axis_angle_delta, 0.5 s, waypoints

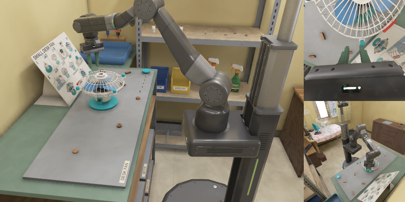R 632 -320 1025, 0 0 -100, 80 60 0, 28. Base. Camera 338 989 1578, -1 -86 -51, -100 0 1

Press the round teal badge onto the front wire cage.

position: -13.3 -13.2 -3.8; rotation: -0.10 -0.99 -0.10 0.3; gripper: 6.8
base: 0.0 0.0 0.0
